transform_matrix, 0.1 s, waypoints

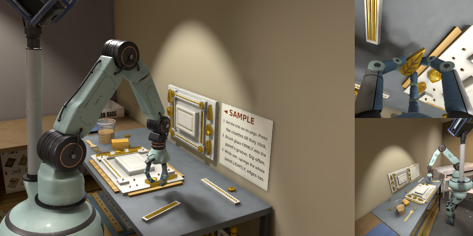R 403 136 68, 0 -1 -100, -10 100 -1, 34, tips 0 -27 146, 20 12 146, -21 13 146. Base. Camera -225 -1157 755, 46 84 -27, 88 -48 1
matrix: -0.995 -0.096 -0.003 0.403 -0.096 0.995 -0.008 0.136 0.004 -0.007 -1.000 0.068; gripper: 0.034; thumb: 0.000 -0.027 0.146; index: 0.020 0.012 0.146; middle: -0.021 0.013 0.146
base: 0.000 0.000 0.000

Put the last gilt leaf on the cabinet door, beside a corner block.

matrix: -0.995 -0.096 -0.008 0.381 -0.096 0.995 -0.002 0.163 0.008 -0.001 -1.000 0.068; gripper: 0.019; thumb: 0.000 -0.022 0.145; index: 0.017 0.008 0.145; middle: -0.017 0.007 0.144
